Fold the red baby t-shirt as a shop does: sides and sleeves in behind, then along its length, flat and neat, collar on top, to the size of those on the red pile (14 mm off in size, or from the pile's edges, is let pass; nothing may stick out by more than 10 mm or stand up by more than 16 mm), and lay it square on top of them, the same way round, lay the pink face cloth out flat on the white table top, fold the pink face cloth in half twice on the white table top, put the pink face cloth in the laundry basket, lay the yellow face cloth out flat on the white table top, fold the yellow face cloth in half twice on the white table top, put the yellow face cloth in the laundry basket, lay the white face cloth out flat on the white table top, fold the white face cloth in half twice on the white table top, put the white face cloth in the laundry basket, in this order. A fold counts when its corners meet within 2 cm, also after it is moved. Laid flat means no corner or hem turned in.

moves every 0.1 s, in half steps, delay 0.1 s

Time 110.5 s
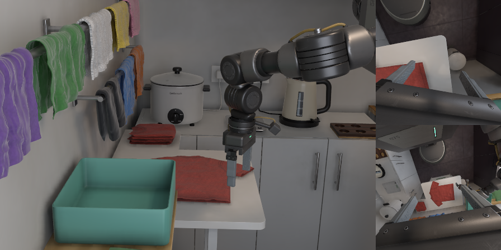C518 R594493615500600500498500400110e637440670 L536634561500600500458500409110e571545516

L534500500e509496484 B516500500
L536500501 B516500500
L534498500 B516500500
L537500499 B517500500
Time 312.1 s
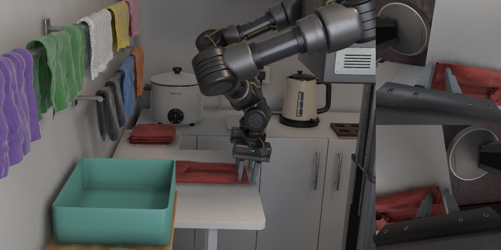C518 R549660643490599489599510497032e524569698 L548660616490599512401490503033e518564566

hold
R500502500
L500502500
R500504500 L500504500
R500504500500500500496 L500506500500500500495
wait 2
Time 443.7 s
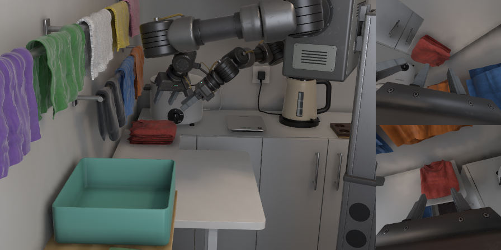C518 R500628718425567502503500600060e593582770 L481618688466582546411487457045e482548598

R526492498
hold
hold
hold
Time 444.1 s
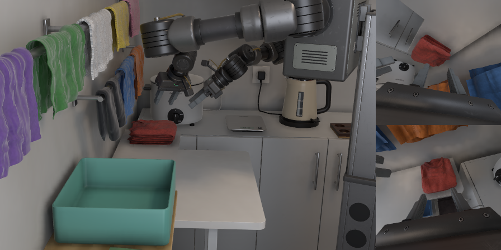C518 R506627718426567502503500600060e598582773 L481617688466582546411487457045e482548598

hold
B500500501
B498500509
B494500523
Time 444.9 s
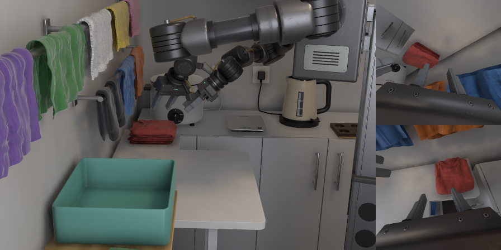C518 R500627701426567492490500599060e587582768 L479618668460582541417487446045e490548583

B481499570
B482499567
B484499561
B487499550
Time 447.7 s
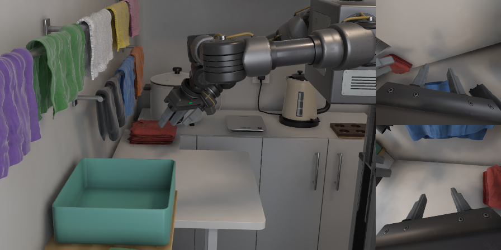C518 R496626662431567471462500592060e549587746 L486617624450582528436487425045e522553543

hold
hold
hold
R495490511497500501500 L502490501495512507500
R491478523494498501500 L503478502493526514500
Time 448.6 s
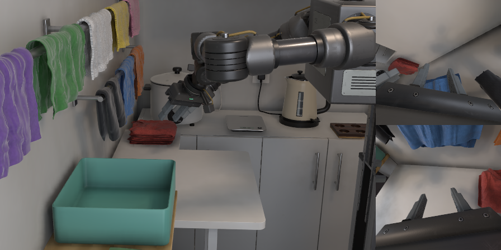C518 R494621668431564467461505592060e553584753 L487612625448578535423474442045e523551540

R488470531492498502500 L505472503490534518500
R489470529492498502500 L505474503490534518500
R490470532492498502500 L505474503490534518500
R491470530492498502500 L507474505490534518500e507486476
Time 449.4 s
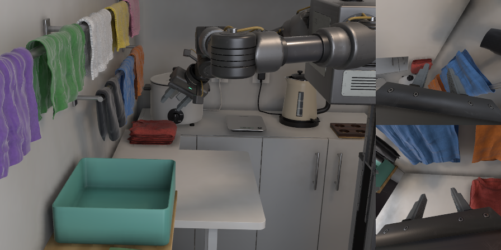C518 R490609679430559459459514590060e562578766 L489602626449570549415449485045e526547530

R488470531493498507500 L499472509489526526500
R490470532493498507500 L498472510491526528500
R490470532493496507500 L498472510491528528500
R489470529493496507500 L497472508489528529500
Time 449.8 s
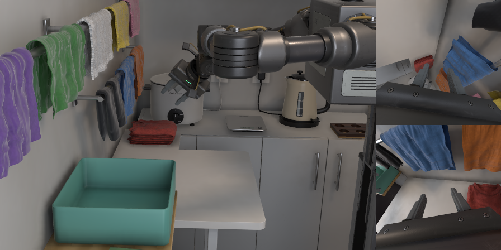C518 R488604686428553455457517589060e568575771 L488596628446564554425434504045e527546528

R489470529493498507500 L497470508489528529500
R490470532493498507500 L499472509491526528500
R490470532494498505500 L499472509491526528500
R490468532493496507500 L499472509491526528500e507498483
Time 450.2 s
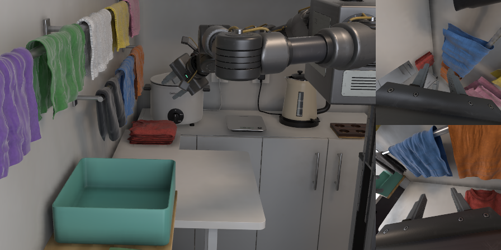C518 R486598692427548451454519587060e574573775 L488591630445558560442422522045e528547525

R489468529493498507500 L499472509489528529500e507496483
R489470529493498507500 L499472509489528529500e506496485
R489472529494498508500 L495474511488524531500
R488470531496496509500 L490470515489518534500
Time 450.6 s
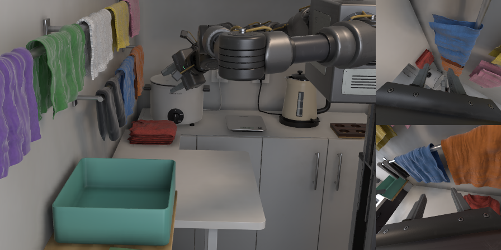C518 R484592698426542448452521585060e578570778 L488585631446552566463415537045e530546522

R490468532495496511500 L489472516488516535500
R489468534495496511500 L489472516488518535500
R490468532495496511500 L487472515488518535500
R489468529496496509500 L488470514489518536500
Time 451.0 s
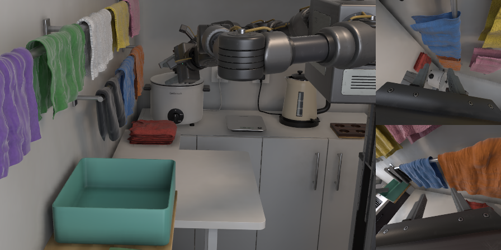C518 R482586704425535444448520583060e583568781 L485580635443544569489413547045e529546523

R489470529496496509500 L490470515489516536500
R488468531495496511500 L490470515489516536500
R490470532496496512500 L489472516488516535500
R490470532495496511500 L489472516488518535500e498498499
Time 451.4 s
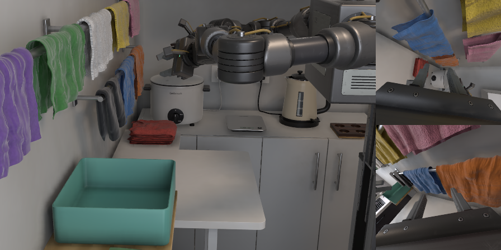C518 R479580710424528442444518581060e586566783 L483574637441536572516417554045e529548523

R490470532495496511500 L490470518488518535500
R490468532495496511494 L489470516489516536497
R491468530499496512500 L486470517488512538500
R489468529499496512488 L482472519487508540493
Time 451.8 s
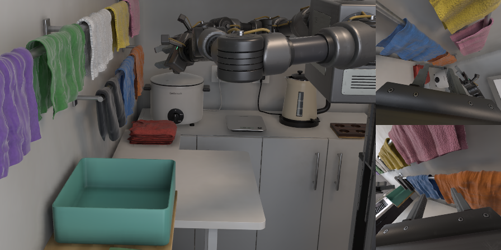C518 R477574716424521439441517579056e588565784 L481569641441528576541429557045e529547524

R488468531500496514500 L481470521484506540500
R490470532500496514494 L481472521485504539490
R490470532500496514500 L482470519487504540500
R491468530498496513494 L484470520487504540496e492498519
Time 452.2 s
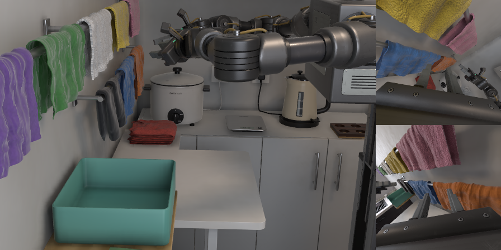C518 R475568722424514436437511577042e589563784 L477563645438519576559448562035e527548527

R490468532498496513500 L482470519486504541500
R490468532499496512494 L482470519486504541497
R490468532501496513500 L482470522486506541500
R491470530500494514494 L482472522485506539496
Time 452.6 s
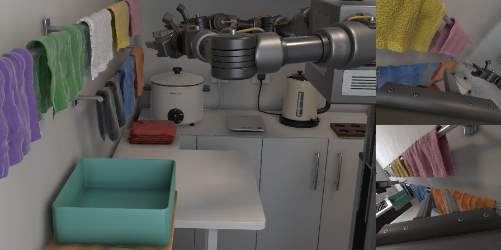C518 R473562728425507434434506575030e589563785 L473557649437509577573473563028e526548530

R491470530500494514500 L482472519485504539500
R492470529499496512500 L483472517487504537500
R494478520500498507500 L489480512492502526500
hold
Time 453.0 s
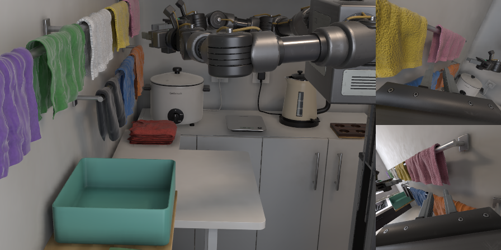C518 R472556734427501432432500573024e588562784 L470552653438501578578498562024e524547534

hold
hold
hold
R485500490499496502503 L489506516500498500503
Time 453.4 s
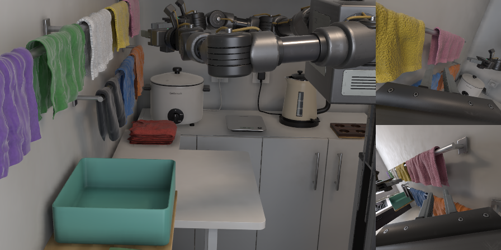C518 R472555735427500431431500573024e588562784 L470551653438500578578500562024e524548535

R470498479499490502506 L474510533500496500506
R461496473500486500500 L465514546500494500500
R459496474500488500500 L462514544500494500500e484504557
R468498473 L469510537
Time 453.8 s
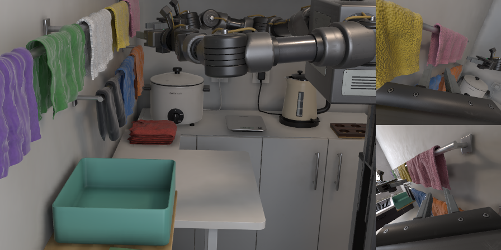C518 R466555731432500427427500568030e581563781 L465553659436500577577500564030e522549541

R475498473 L478502528500498500500
R481498475500500500500 L482496522
R481498475 L482498522
R480500476 L480500522
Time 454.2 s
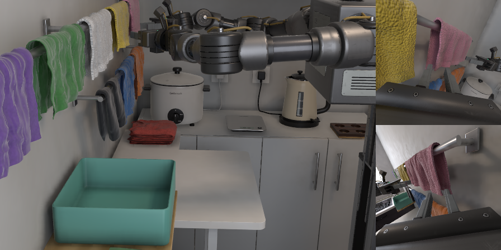C518 R461555726433499425425500567030e573564778 L460554665435500576576500565030e520549549

R478500475 L478502524
R479500478 L478500524
R482500477 L482498522
R489500485 L490498515
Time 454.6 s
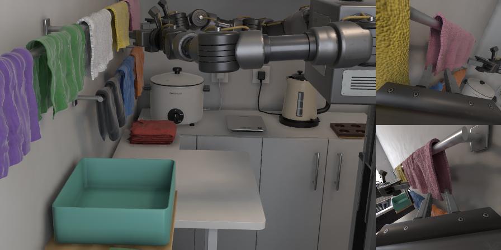C518 R457555721433499425425500567030e569565775 L456554670435500576576500565030e520549555

hold
L498500499
hold
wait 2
R500500500500500500490 L500500500500500500490
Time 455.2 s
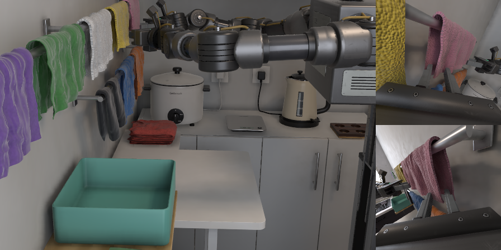C518 R456555720433499426426500567030e567565774 L455554671435500576576500565030e519549557

hold
hold
hold
hold
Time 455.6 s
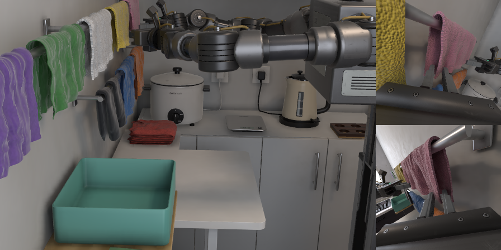C518 R456555720433499426426500567020e567565774 L455554671435500576576500565020e519549557

hold
R501498498500500500490 L501500498500500500490
hold
hold
R500500500
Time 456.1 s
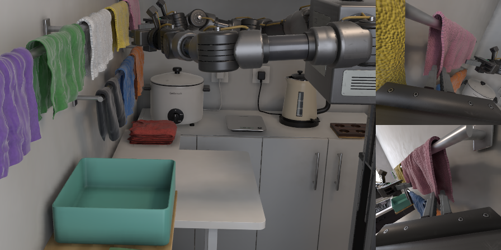C518 R456555720433499426426500567010e567565774 L455554671435500576576500565010e519549557

R500500500500500500495 L500498500500500500495
R500500500500500500495 L500498500500500500495
hold
hold
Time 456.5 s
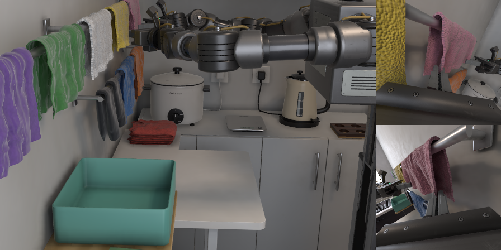C518 R456555720433499426426500567003e567565774 L455554671435500576576500565003e519549557

hold
hold
hold
hold
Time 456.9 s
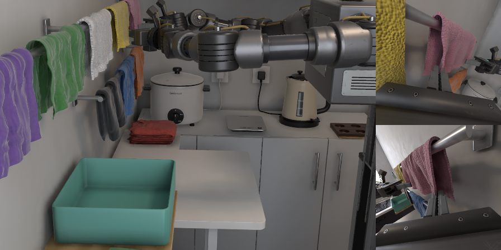C518 R456555720433499426426500567003e567565774 L455554671435500576576500565003e519549557

hold
hold
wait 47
Re495512494
Re489524488
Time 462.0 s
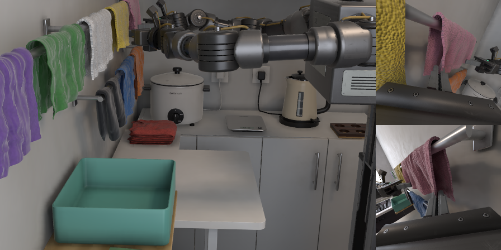C518 R456555720433499426426500567003e567565774 L455554671435500576576500565003e519549557

Re490532483
Re486532481
Re483530479
Re483528479
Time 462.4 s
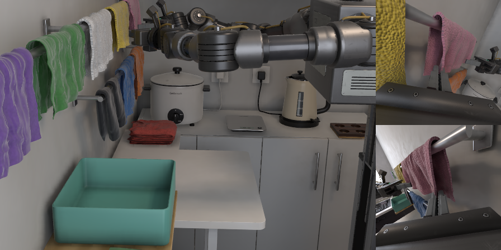C518 R456555720433499426426500567003e566570771 L455554671435500576576500565003e519549557

hold
hold
hold
hold
R514500500500500490500 L516502499501498491500
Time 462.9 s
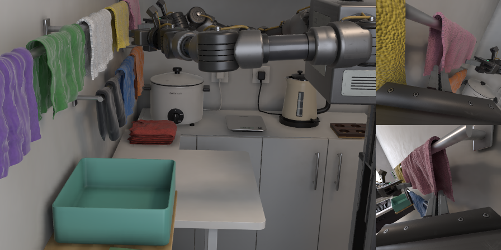C518 R456555720433499426426500567003e564574768 L455554671435500576576500565003e519549557

R530500499501500481500 L529502496500498483500
R542498500500498476500 L539502496499500477500
R543496501500498476500 L539498496499500477500
R542496500500500476500 L541502497500500476500
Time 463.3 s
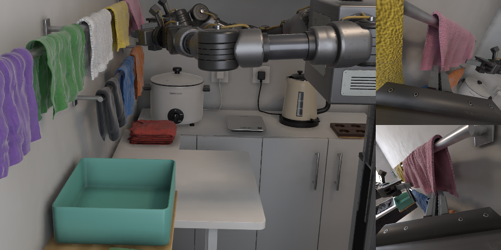C518 R460555720434506425426507567003e566572771 L459554671434506575575493566003e520548555

R540500499500500476500 L539504496500498476500
R552506499499500477500 L551508497497500476500
R563510500498498479500 L561510496499500477500e498478492
R573514500499498480500 L573512497499500480500
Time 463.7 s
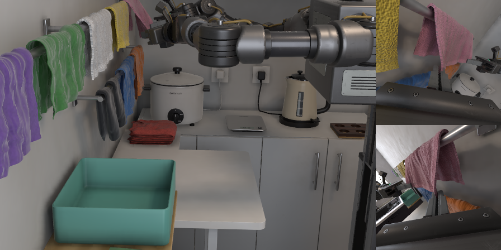C518 R469555720435516425428520567003e571569775 L467555670436517575572481566003e520545553

R574512498499500480500 L576514496499500480500
R574514498500500478500e549496524 L576516496498500479500
R573516497500500478500 L572514494498500479500
R575516491500498483500 L574516488498500482500
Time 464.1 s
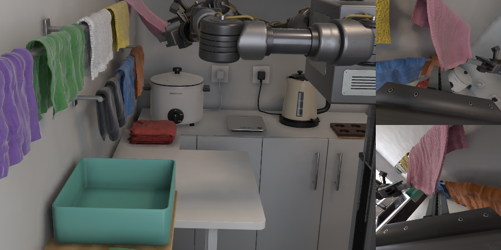C518 R483558720438525425432530567003e581568780 L482558669439526575569472567003e520541552

R577520483499498484500 L577520480500500483500
R581520478499498484500 L580522475500500486500e505482489
R582520477500500486500 L580520473500500486500
R582520477499500487500 L580522473499500487500
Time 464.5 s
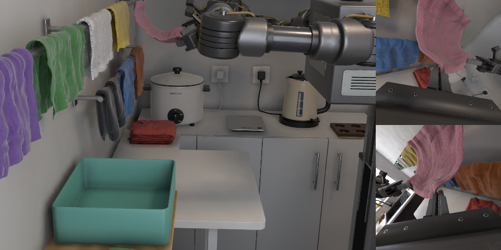C518 R498561718442531425435538566003e593567785 L496561666442533575565464567003e520539551

R579522474499500487500 L577522470499500484500
R558520455499498484500 L558522455498500482500
R536520435499498480500 L534520434499500480500
R518520418499498480500 L517522417499500480500
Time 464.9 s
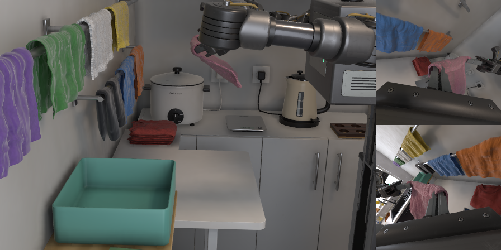C518 R513566712445537425439544566003e605561788 L511565660446539575562458567003e521533550

R513522414500500478500 L513524411500500478500
R516522414500500478500 L516522414499500477500e531502407
R518520418499500480500 L518520418498502479500e535500407
R512516420498498482500 L512516420498502482500
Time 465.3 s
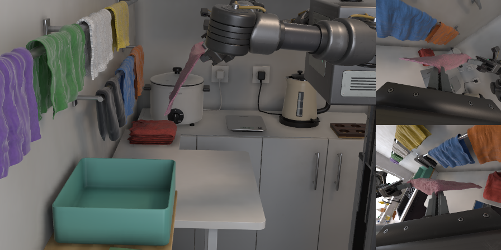C518 R516570696451544425446552566003e592567785 L514570643451546574555450567003e525534533

R498514418500500483500 L498516418500500483500
R486512415500500483500 L486512415500500483500
R484514411501500484500 L483514413499500484500
R487514413499500484500 L486514412499500484500
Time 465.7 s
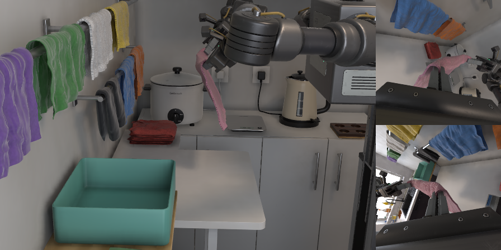C518 R516573680456549425452559566003e574572776 L515573628458552574549444567003e535537514

R491512415500500486500e416490442 L491512415500500486500
R491512418499500484500e423484442 L491512415500500486500
R489510417500500486500e428478443 L488512416500500486500
R483512415499500487500e433482439 L482512414499500487500
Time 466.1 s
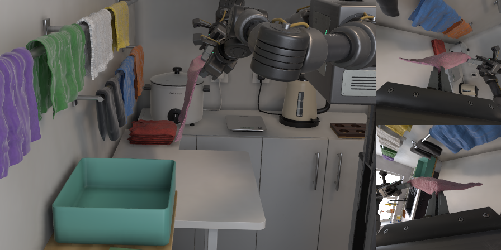C518 R514575663462553424458563565003e557571764 L513575611463556574543440567003e547541498

R479512415500500490500e438488435 L478512416500500490500
R475514417500500493500 L475514417498500492500
R477512418499500494500 L477512418500500493500
R478512416499500494500 L476512415500500493500
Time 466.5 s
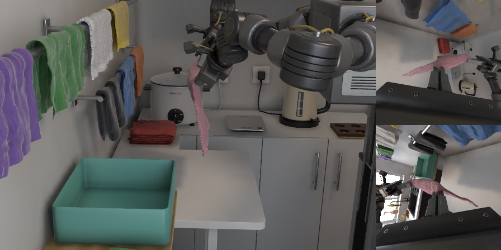C518 R510578647466556424463566565003e544569751 L509578594467559574539437567003e560543488

R479510422499502494500 L477512421499500494500
R485506448501502496500 L485508448
R495502479 L495504479499500497500
hold
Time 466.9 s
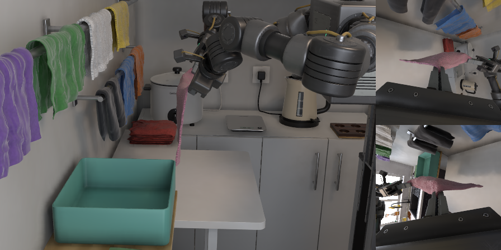C518 R506580632468557424466568565003e536570737 L504580579470560574537436567003e568544483

R503500507 L501498506
hold
hold
hold
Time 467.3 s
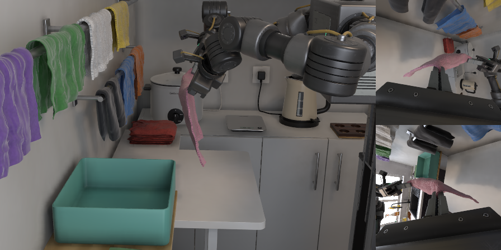C518 R506580632468557424466568565003e536570736 L504580580470560574536436567003e568544483

hold
hold
hold
hold
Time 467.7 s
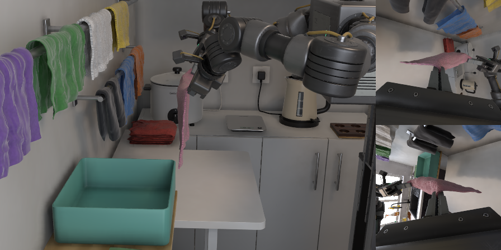C518 R506580632468557424466568565003e536570736 L504580579470560574536435567003e568544483

hold
hold
hold
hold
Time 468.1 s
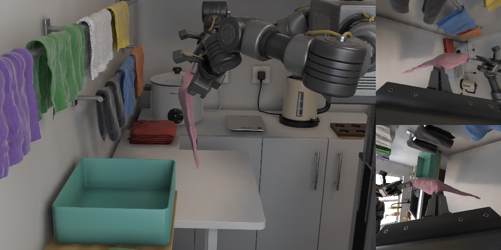C518 R506580632468557424466568565003e536570736 L504580579470560574536435567003e568544483

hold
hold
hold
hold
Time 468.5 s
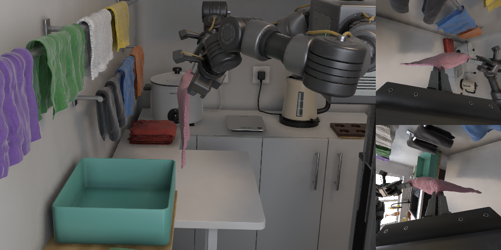C518 R506580632468557424466568565003e536570736 L504580579470560574536436567003e568544483

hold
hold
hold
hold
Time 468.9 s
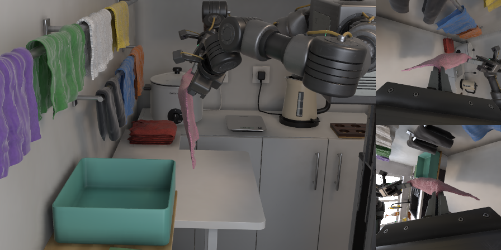C518 R506580632468557424466568565003e536570736 L504580579470560574536436567003e568544483

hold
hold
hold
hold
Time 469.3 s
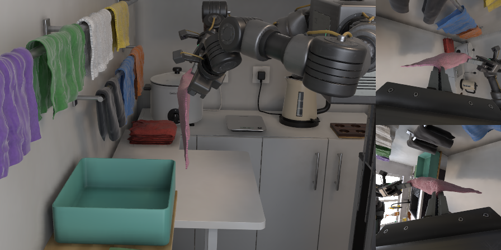C518 R506580632468557424466568565003e536570736 L504580579470560574536436567003e568544483

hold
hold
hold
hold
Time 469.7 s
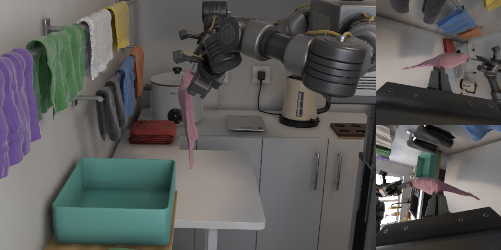C518 R506580632468557424466568565003e536570736 L504580579470560574536436567003e568544483

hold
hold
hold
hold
